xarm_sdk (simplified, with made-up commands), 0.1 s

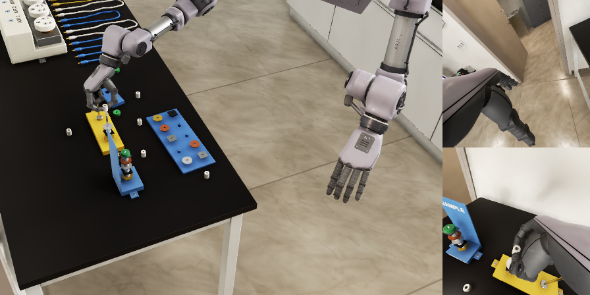R 513 -466 147, 15 40 -90, 87 -49 -8, 3, tips 15 32 108, 22 56 109, 5 45 64, -12 42 57, -28 39 52. L 494 296 315, 0 0 -100, -100 0 0, 96, tips 15 12 123, 26 -105 124, 5 -106 125, -16 -106 122, -40 -102 103. Base. Camera 1436 496 1285, -62 -36 -70, -55 83 5
right.set_servo_cartesian([512.6, -466.1, 147.3, -175.2, -25.0, 58.7])
right.set_gripper_position(28)
right.move_thumb(15.1, 32.3, 108.0)
right.move_index(21.7, 56.4, 109.3)
right.move_middle(5.0, 44.6, 64.2)
right.move_ring(-11.7, 42.2, 56.7)
right.move_little(-27.6, 39.5, 52.1)
left.set_servo_cartesian([494.0, 296.1, 315.4, -180.0, 0.0, -90.0])
left.set_gripper_position(850)
left.move_thumb(15.0, 12.0, 123.1)
left.move_index(25.9, -105.4, 124.4)
left.move_middle(5.0, -106.2, 125.3)
left.move_ring(-16.1, -106.3, 121.7)
left.move_little(-39.7, -102.0, 103.2)
base.move(0.0, 0.0, 0.0)

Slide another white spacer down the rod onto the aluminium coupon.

right.set_servo_cartesian([512.8, -466.2, 143.4, -176.0, -25.4, 59.0])
right.set_gripper_position(0)
right.move_thumb(15.9, 35.7, 106.7)
right.move_index(21.8, 52.7, 107.6)
right.move_middle(5.0, 44.6, 64.1)
right.move_ring(-11.5, 41.7, 57.1)
right.move_little(-27.4, 39.5, 52.0)
left.set_servo_cartesian([493.8, 296.2, 315.6, -180.0, 0.0, -90.0])
base.move(0.1, 0.2, 0.0)
